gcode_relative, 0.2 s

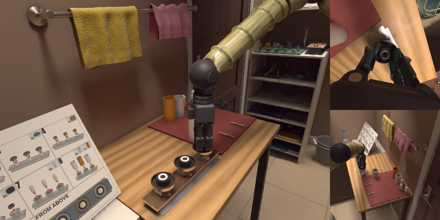R 682 -18 916, 0 0 -100, -54 84 0, 37. Camera 444 556 1315, 50 -76 -41, -85 -53 -6

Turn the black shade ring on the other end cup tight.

G91 G1 X0.3 Y-0.1 Z0.6 A0.1 B-0.2 C-25.2 S25.1
